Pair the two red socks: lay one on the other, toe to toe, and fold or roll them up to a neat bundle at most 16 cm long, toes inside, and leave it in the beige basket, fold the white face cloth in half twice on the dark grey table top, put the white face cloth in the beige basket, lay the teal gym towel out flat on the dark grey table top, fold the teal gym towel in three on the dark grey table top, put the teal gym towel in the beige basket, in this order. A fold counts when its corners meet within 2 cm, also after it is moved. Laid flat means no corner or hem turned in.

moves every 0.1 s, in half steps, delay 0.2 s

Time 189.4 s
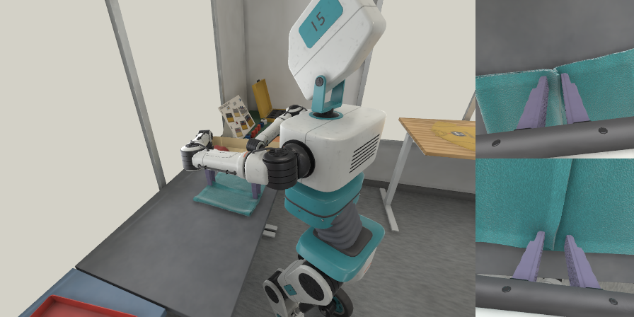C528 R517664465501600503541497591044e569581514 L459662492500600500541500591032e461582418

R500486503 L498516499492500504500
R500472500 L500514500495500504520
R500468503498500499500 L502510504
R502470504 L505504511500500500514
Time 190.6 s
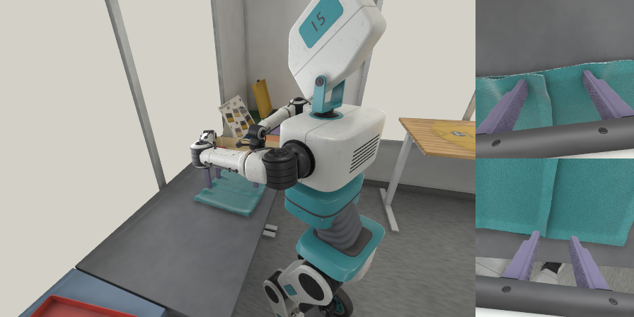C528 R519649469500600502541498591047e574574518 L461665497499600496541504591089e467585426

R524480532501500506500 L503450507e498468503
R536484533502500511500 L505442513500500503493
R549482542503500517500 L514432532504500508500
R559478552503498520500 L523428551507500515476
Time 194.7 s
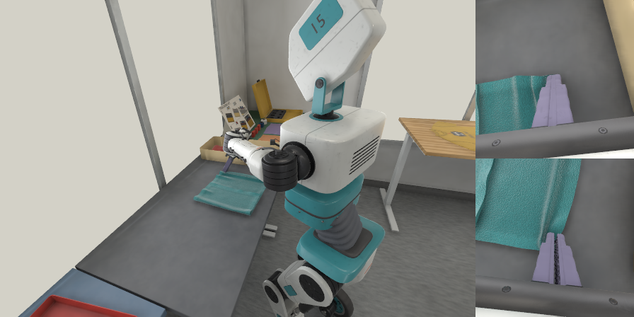C528 R532664497451587509537512592003e627589531 L474665526453587511541511590000e495585447

R512508521503502492500 L509504519510504493500
R512508521503502492500e494486501 L510504520513504492500
R512506521503502492510e497490500 L509504519513502492514
R510504514e500494500 L508500513
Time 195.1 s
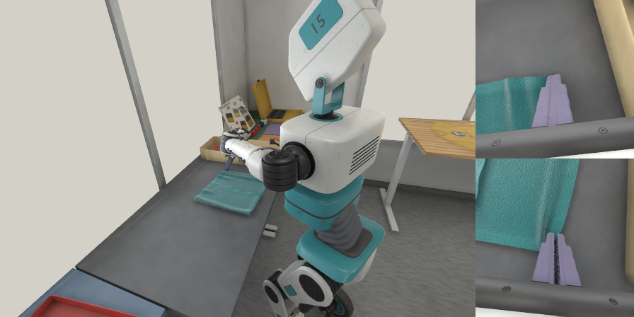C528 R533664501453588511538509592003e628588531 L475665529456588518543503590000e492585446

R506498509501502496530 L504494508501502498534
R501486506500502493500 L500484500497500498500
R491474499500500490515 L496474492492498494509
R488478496499500484500 L494476491487498491500
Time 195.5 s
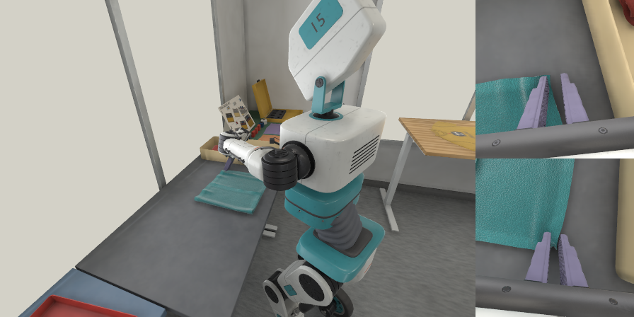C528 R535664503456589512539507592024e628586531 L477664532459588523545497589031e490584445

R488488496497500483500 L497488493485498490500
R492494497498500489500 L500496497490500493500
L500498497497500498500
R500500500 L500500500
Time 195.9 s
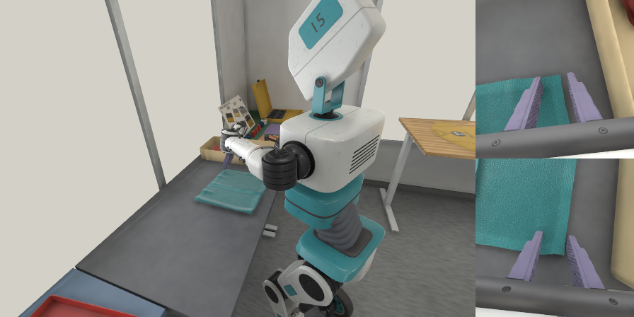C528 R532660503465593511540504592039e620583532 L476660530465592515543502590040e493582447

hold
hold
R504512505 L500512500
R508524513 L500522500
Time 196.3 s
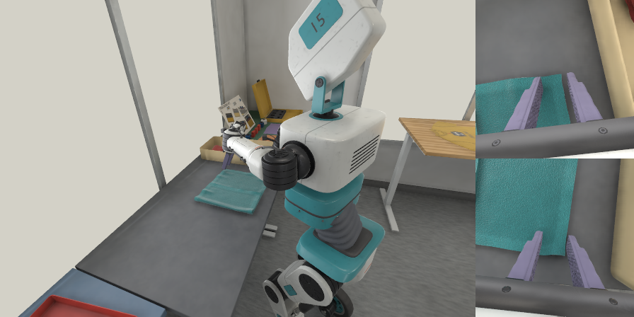C528 R532659503467594511540503592039e619582532 L476660530466593514543503590040e494583447

R508528516 L502526501
R508524513 L502524501
R506514509 L500516500
hold
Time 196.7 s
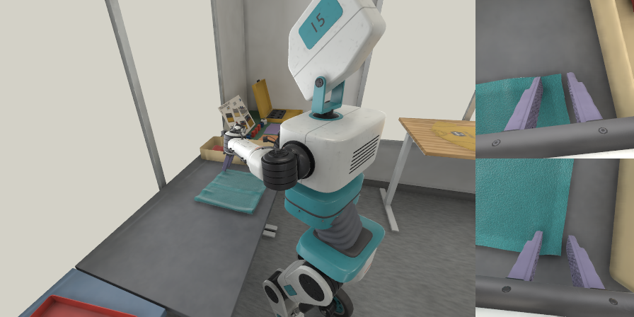C528 R533664505467594511540503592039e621584532 L476663530465593514543503590040e496585448

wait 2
R500506500 L500504500
R500506500501500498490 L498504499500500500489
R498506496 L498504496
R497506490500500500480 L496504492500500500479
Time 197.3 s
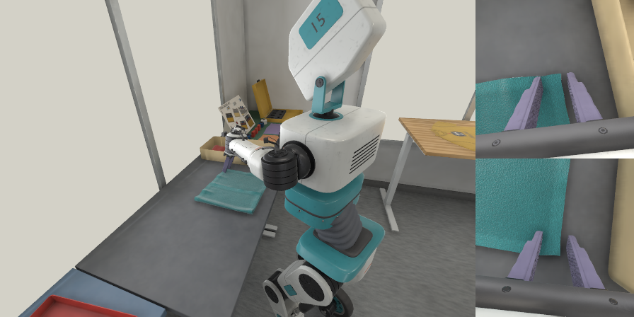C528 R534665506466593511540503592039e622585532 L476665530465593514543503590040e497586448

R497506488 L494504488
R497506490501500498490 L495504489500500500479
R497506488 L494504491
R497506490500500497495 L494504491500500497495
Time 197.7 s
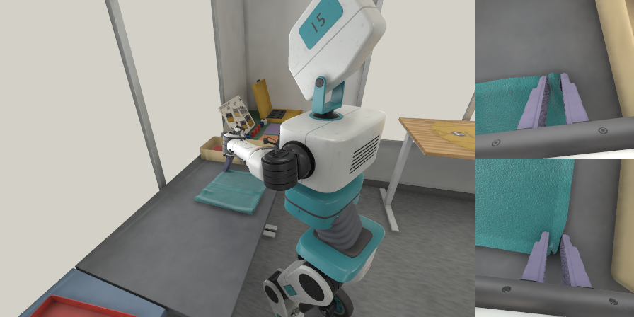C528 R533665505466593511540503592019e621585532 L475665529465593514544503590019e494586447

R497506488498500499495 L494504488500498497495
R497506488e486496500 L494504488
R497504490e490498500
Re497502500 L498502496
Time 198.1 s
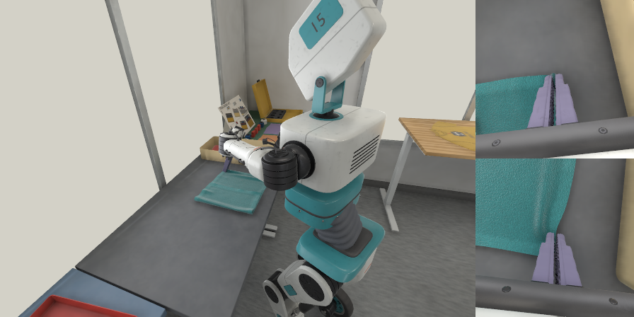C528 R532665503466593512540503592004e619586532 L474665527466593514543503590004e490585445

R502504497500500500490
hold
R501504498
hold
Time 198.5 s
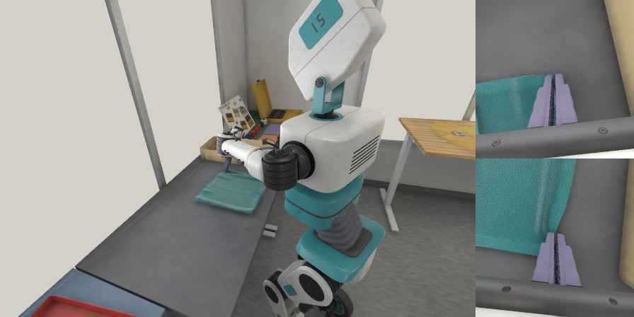C528 R532665502466593512540503592003e618585532 L474665526466593514543503590004e489585444

R501500496 L497500498
R493484483498500499500 L492484484
R483464466 L485464470499500502500e456466476
R472448446499500502500 L477448454497502500500e442452464
R468444435498502503500 L471442440
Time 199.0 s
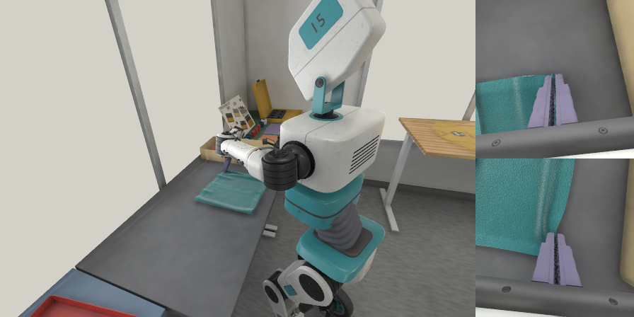C528 R532663500466593511540503592003e617585532 L473664524465593513543503590004e486584443

R464448427 L466446434496500499500
R460456422497500500500e416480484 L464454427494500501500
R459464419494502501500 L463464424e447466440
R459472416 L461474423496500502500
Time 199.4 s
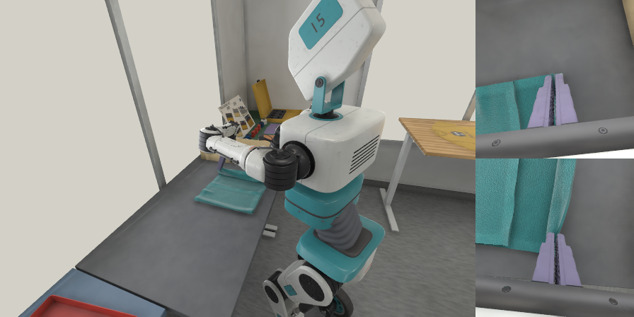C528 R525652487465593511540505591003e603581530 L467652512465593512544504590004e473574433

R457484413496500499500 L460484422494500501500
R457498413496500499500 L459498419494502501500
R456508414497502498500 L460508422494502501500
R459516416495502497500 L464514427496500502500
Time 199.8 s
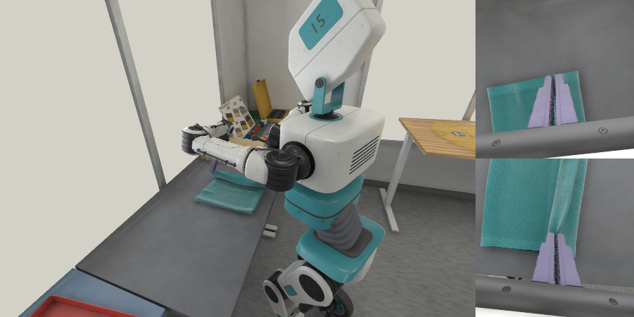C528 R516646468465593508541507591003e584579523 L459646496464593510544507590004e462568419

R467516432 L470516442496500502500e479498450
R478512452 L479512458e487494466
R489506475497500500500 L489506477e495498487
hold
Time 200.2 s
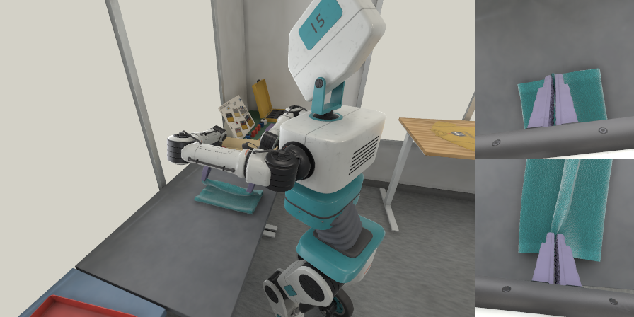C528 R507649451468595506542508590003e567582512 L451649480463593508545510589004e455568405

hold
hold
hold
hold
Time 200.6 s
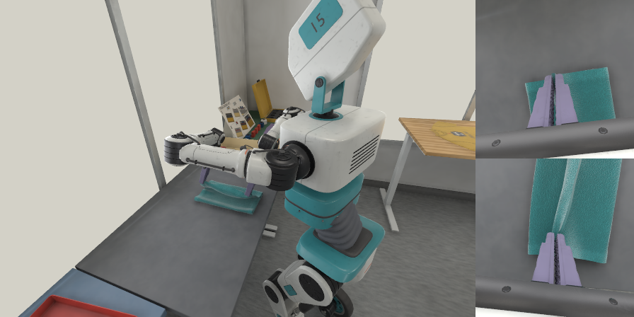C528 R506649448468595505542509590003e565582509 L450649477463593507545511589004e454568403

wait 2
R494514488493500500500 L493514485492500497500
R487530476484498501500 L487530471483498496500
R485538472480496503500 L484538467482496494500
R489540475480496503500 L487540471483496496500
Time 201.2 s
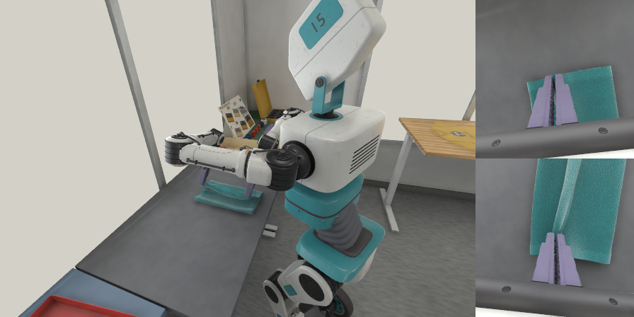C528 R504652445468595500541514590003e565586509 L448652474465593502544515588004e454569403

R492538480486498502500 L489538477487498498500
R494534484492498501538 L490534483491500499537
R493518485 L492520484
R491502481497500500540 L491504481500500500540
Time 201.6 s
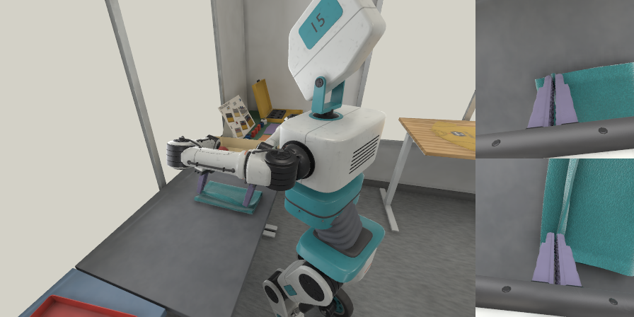C528 R503660441467594490539523589003e567592510 L446660469467594492543522587004e454573404

R491494479499500502540 L492496480500500500540
R492494480500500500540 L491494481500500500531
R491494481500500500540 L491496481
R491496481 L491496481
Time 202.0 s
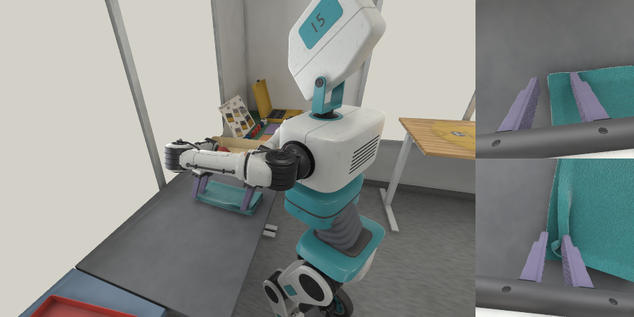C528 R501661437466593489539525589033e566594508 L444661465467594492543523587060e453573402

R494498488 L494498488
hold
L500500500
hold
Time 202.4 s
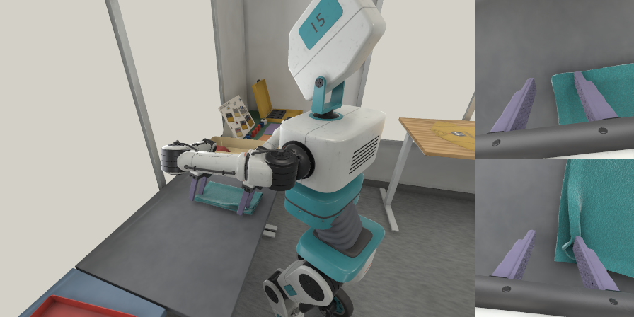C528 R499660434466594489539525589062e563594505 L443660462467594492543523587062e452573398

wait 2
R495498489 L500488500
R489494477 L500476500e502480501
R489480475e480488480 L500464500e500478500
R492466480 L502460501e500484497
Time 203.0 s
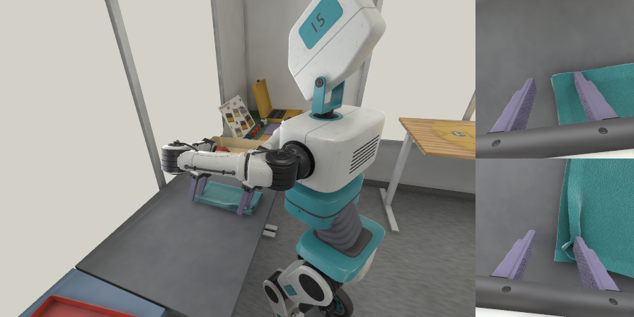C528 R499660433466593489539525589062e562594504 L443659462467594492543523587062e452573398

R494458488 L500462503e501480498
R499458494 L500470503500500497500e501486498
R517468504503500492500 L499478504503498490500
R534480514506498485497 L497484508505498479496
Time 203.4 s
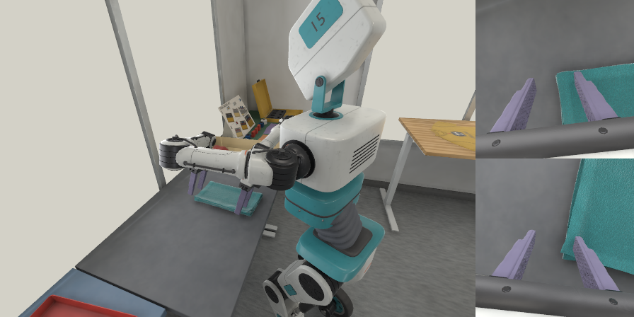C528 R497653429466593489539525589062e559590501 L443651463467594492543523587062e452568397

R548484522509496477500 L496488509508498469500
R555482527511496474500 L495488511510496463500
R548486522509498477500 L496490509509496467500
R536490516507498483500 L498492506507498476500
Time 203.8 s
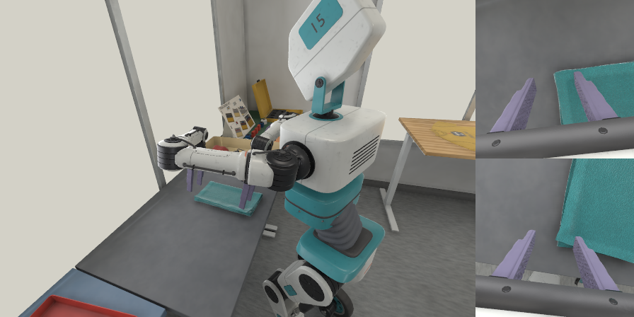C528 R504648432476597492540517590062e558586501 L443647464482598495545513588058e451568394

R519496508
R506498502 L500500500502498497500
hold
L500500500
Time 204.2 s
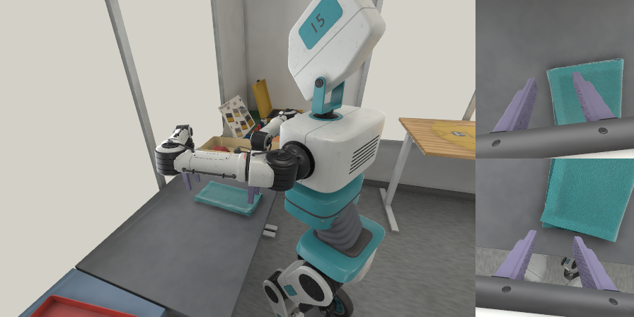C528 R511645435488599497540507591059e558582502 L442645466500600500544500590058e451570392

R497506500501500498491 L500504500499500502492
R482526497498500496500 L502524497495500504500
R466546493494500491483 L507548493492500504484
R457560491493500490500 L507562490490500503500
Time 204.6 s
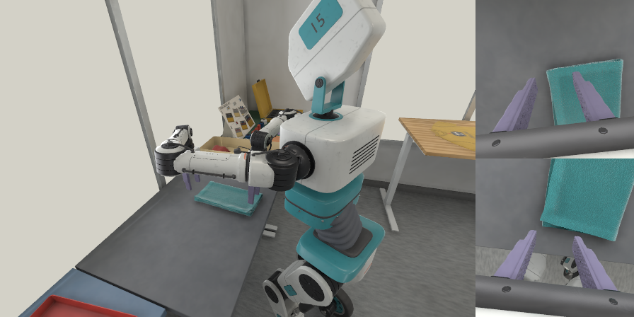C528 R511646435489599498540507591059e558582501 L442645466500600500544500590058e451570391

R458566490494498491500 L507566490492500504500e503518520
R473558493496500495500 L503556495495500504500
R490544497498500499500 L503542500
R497524500499500502500 L502524501
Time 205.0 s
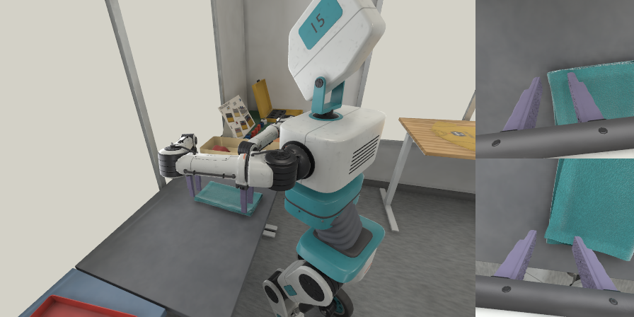C528 R503658434496600493540508591059e555589495 L443658464497600493543507590042e451574395

hold
hold
hold
hold
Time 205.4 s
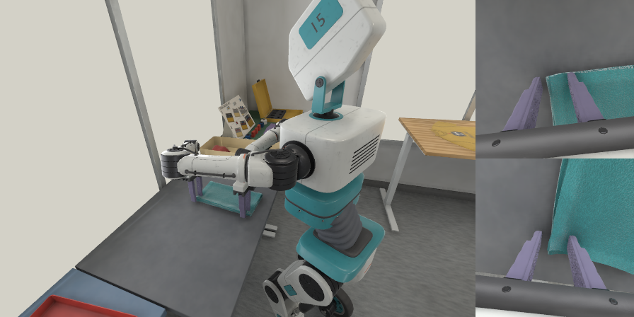C528 R502663433497600492540508591042e555592494 L444663464497600493543508590042e452576396

R500500503495500504497 L500502500497500500497
R500500503489500505486 L502502501497500500486
R503500507489500505500 L502502504497500500500
R503502510493500503475 L503502507496500502475
R504502508493500503500 L504502508495500504500
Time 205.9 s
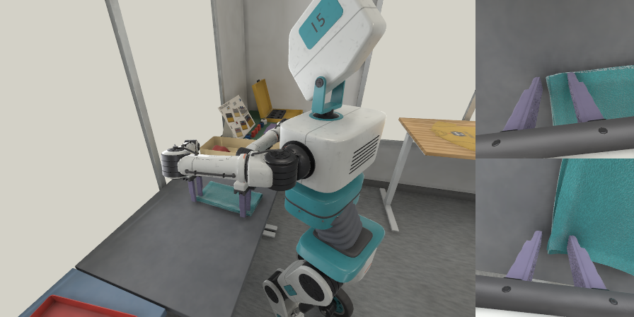C528 R502663433495599489540512591042e556593496 L444663464496600492543509590042e452576397

R504502508492500504491 L504502508495500504490
R506502512493500503500 L505502511493500503491
R505504513 L505504511494500501494
R505506513501500498500 L506506509
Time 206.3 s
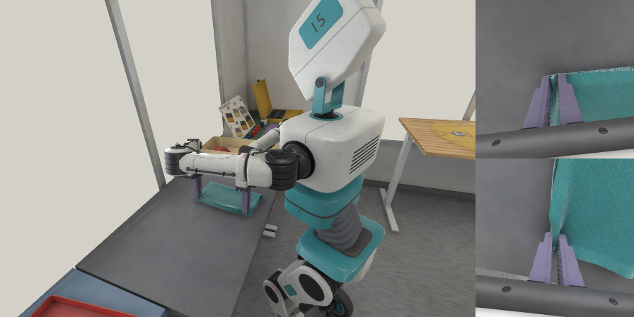C528 R503663435492598483539518590008e560594501 L445663465494599489543512589012e453576401

R505506511505500496500 L504504508
L504504505
hold
R502504504503500500500
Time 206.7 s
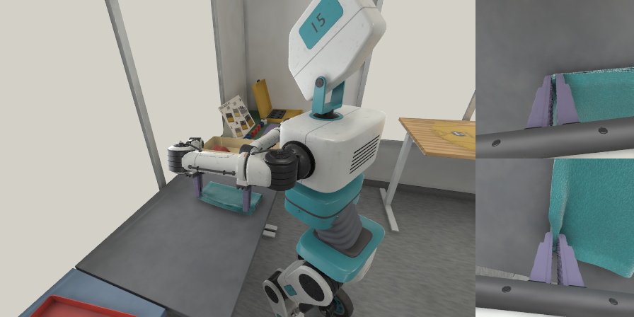C528 R503663437493598483539518590008e561594502 L446663467494599486543515589006e454577404

hold
hold
R500500500500500500500 L500500500
hold
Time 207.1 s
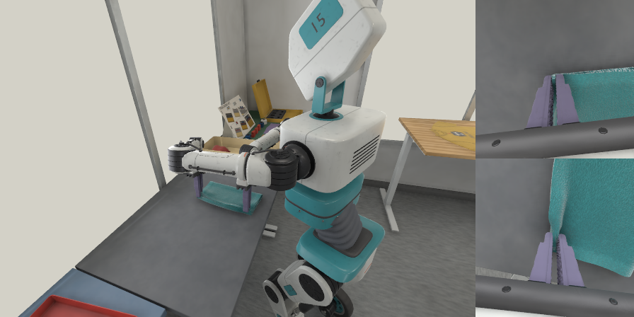C528 R504663437493598484539517590008e561594502 L446663468494599486543515589006e454577405

hold
hold
R500500500 L500500500
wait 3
R500502500500500500508 L500502500500500500510
hold
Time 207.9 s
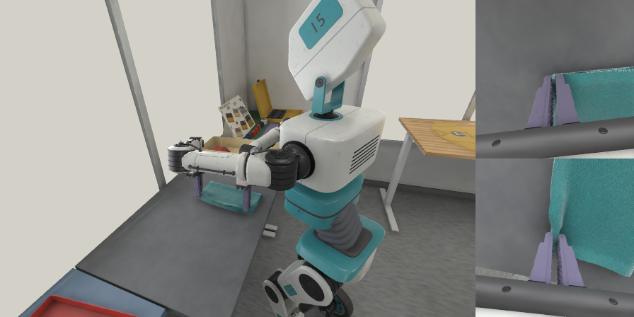C528 R503663437493598484539518590008e561594502 L446663468494599487543515589006e454577404

hold
hold
hold
hold
hold
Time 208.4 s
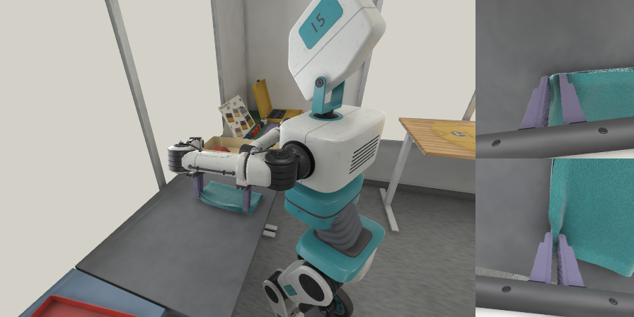C528 R503663437493598484539518590008e561594502 L446663468494599486543515589016e454577404

hold
hold
R500498503 L499498502
R502496504501500498500 L499494502
R502492504 L500490503
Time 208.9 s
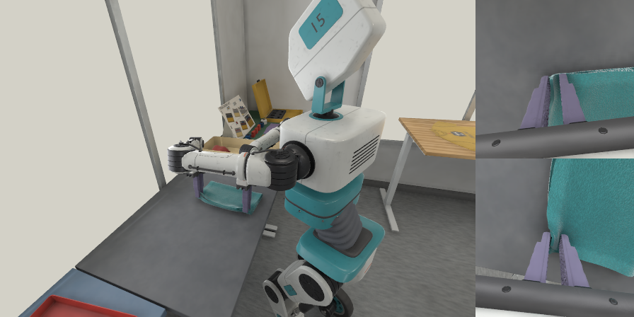C528 R503663437493598484539518590016e561594502 L446663468494599486543515589016e454577404

R500488500 L500488500
R500490500 L500490500
hold
R500498500
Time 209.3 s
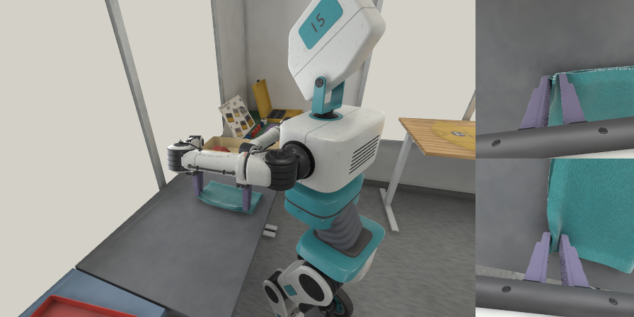C528 R504661438493599484539517590016e561593502 L446661468494599487543515589016e454576404

R500500500500500500484 L500500500500500500484
R500500500
hold
hold
hold
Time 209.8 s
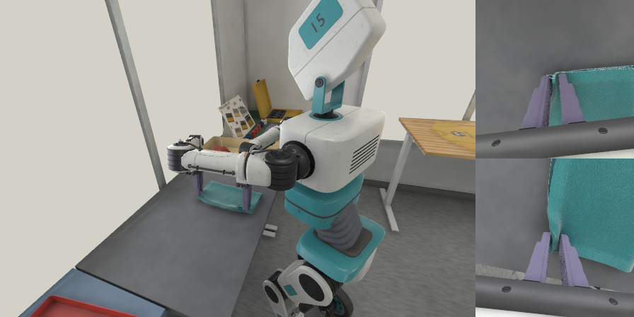C528 R504660438493599484539517590016e561592502 L446661468494599487543515589004e454575404

hold
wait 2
R500500497500500500517
R498498496
R496494492
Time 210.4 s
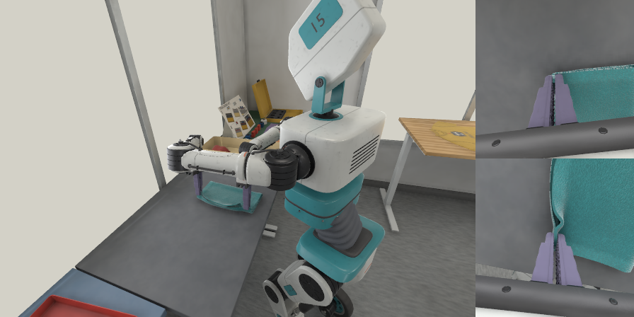C528 R504660438493599484539517590005e561593502 L446661468494599486543515589003e454575404

R495490489
hold
R498498499500500500478
R500500503
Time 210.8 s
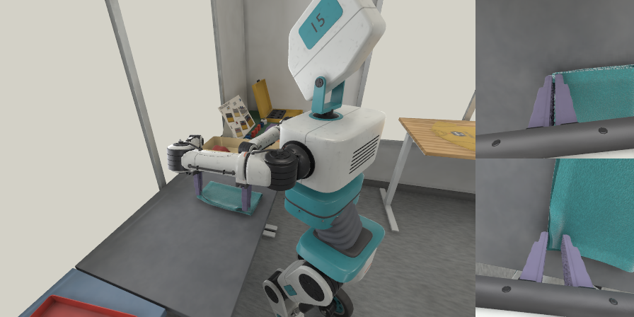C528 R503659436493599484539517590022e560592501 L446661468494599486543515589003e454575404

R502500504
R503500507
R503500507
R502500504
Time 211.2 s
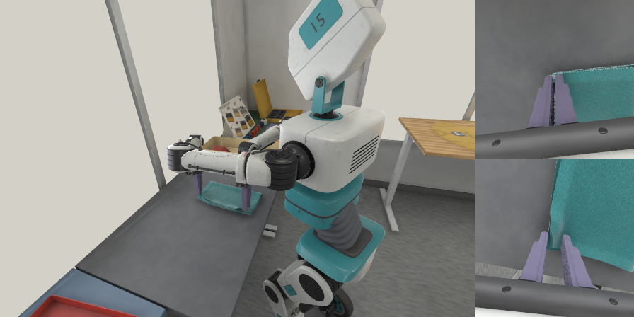C528 R503659436493599484539517590022e560592501 L446661468494599487543515589003e454575404

hold
hold
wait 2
R504478508506500499500 L506476509503500500500
R512452518510500497500 L512452521504500498500
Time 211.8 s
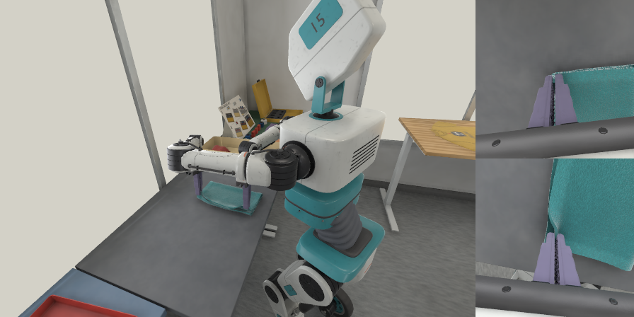C528 R504659437493599484539517590002e560592502 L446661468494599487543515589003e454575404

R519434531508500496500 L518436533505500496500
R525428545508500496500 L525434545505500496500
R530426554508500496500 L529432553507500497500
R534428559506500495500 L532434555507500497500e518468530
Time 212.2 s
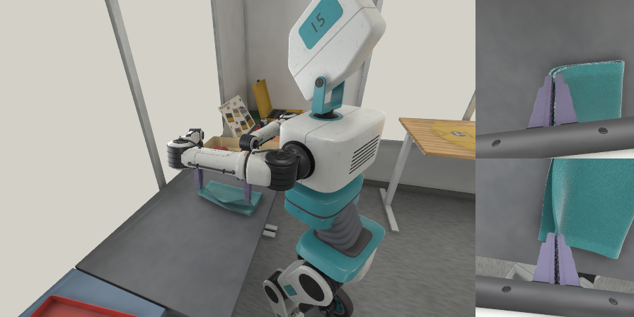C528 R506650441495599489540512591002e560586504 L448652472495599489543512589003e455572405

R537436566506500495500 L533442560508500496500
R539446570509500494500 L537450566508500496500
R538458567508500496500 L537460566508500496500
R534468559506500495500 L532470558507500497500
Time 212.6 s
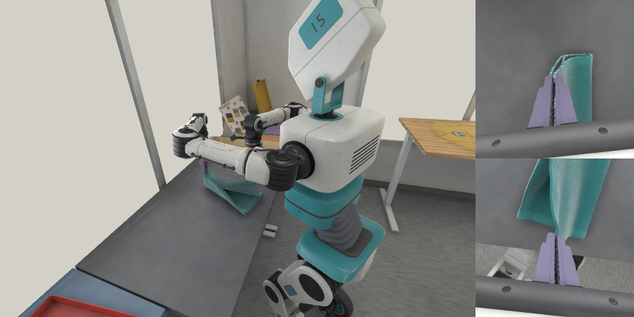C528 R514633456497600495540506591002e569575514 L456636486498600495544506590003e460566416

R529478553505500496500 L527478549506500499500
R521484542504500498500 L521484540506500499500
R515494528504500498500 L513494527
R508508516 L506506516
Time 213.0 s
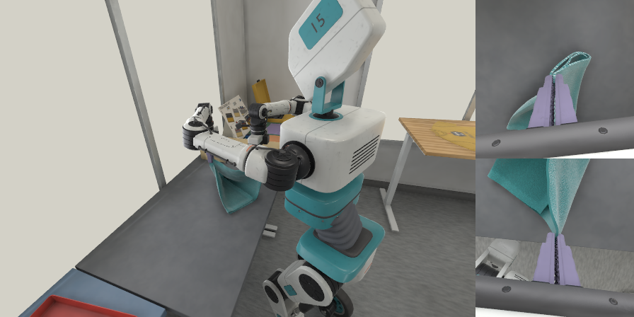C528 R520627467499600498540502592002e575572519 L462631497500600498544502590003e465565423

R504528508 L503528510
R500546503 L502544501e497516500
R491548481499500502500 L491544479499500502500e484510484
R479542458496500502500 L477536456497500500500
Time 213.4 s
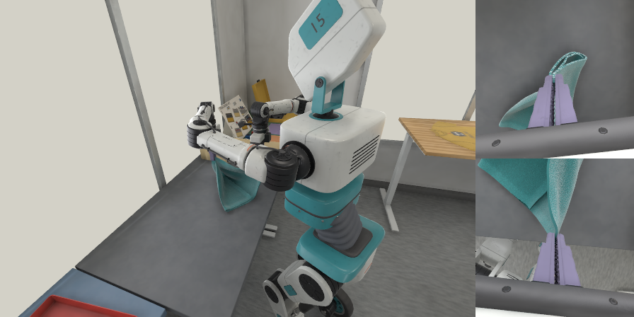C528 R523629472500600500540500592002e578573521 L464632501500600500544500590003e467566426

R468542438495500504500 L467534437496500502500
R464546427493500503500 L462538426493500503500
R462544426492500504500 L463536422492500501500
R465540428494500505500 L463530424493500503500
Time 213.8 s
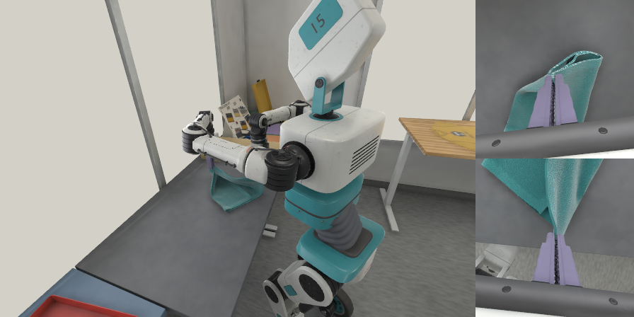C528 R519639464499600497540503592002e573579517 L460641493498600498544503590003e462568419

R470532439494500505500 L469524436493500503500
R476524451495500504500 L474520450493500503500e487500471
R485514472 L487512471
hold
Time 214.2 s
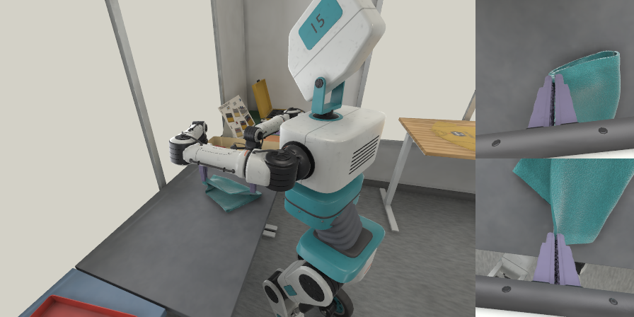C528 R511648448497600493540508591002e564584509 L452648477497600493544508590003e455571407

hold
hold
hold
hold
